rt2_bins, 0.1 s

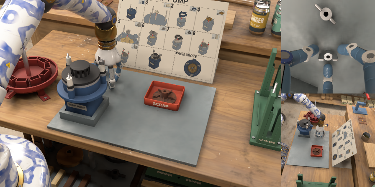R 634 -49 828, 1 0 -100, 10 -100 0, 38, tips 0 -27 147, 24 14 147, -24 13 146. Base. Camera -247 -452 1530, 75 24 -62, 31 -95 1

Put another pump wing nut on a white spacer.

0 128 128 128 128 128 128 217 128 132 128 125 126 128 131 126 128 128 128 128
